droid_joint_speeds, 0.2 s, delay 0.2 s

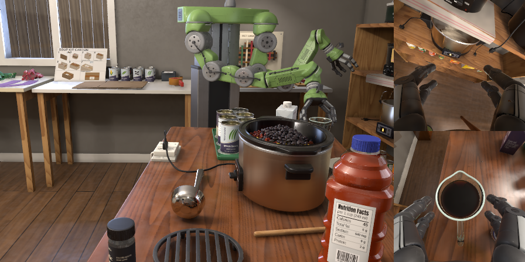R joints -40 33 39 33 113 102 -63, 663 110 75, 59 -25 -77, -37 -93 1, 105, tips 18 -61 146, 18 60 147, -18 60 147, -18 -61 147. L joints 69 -13 70 96 136 138 -118, 282 626 238, 38 60 -70, 92 -17 35, 91, tips 18 54 146, 18 -53 147, -18 -54 147, -18 54 146. Torso joints 560. Base. Camera 1856 -966 444, -89 38 -26, 39 92 1

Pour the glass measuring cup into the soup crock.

[0.06, 0.10, -0.17, -0.06, 0.08, -0.18, 0.11, 0.16, 0.000, 0.000, 0.000, 0.000, 0.000, 0.000, 0.000, 0.000, 0.000, 0.000, 0.000, 0.000, 0.00, 0.01, 0.00, -0.01, 0.00, 0.00, 0.00, 0.28, 0.000, 0.000, 0.000, 0.000, 0.000, 0.000, 0.000, 0.000, 0.000, 0.000, 0.000, 0.000, 0.000, 0.000, 0.000, 0.00]
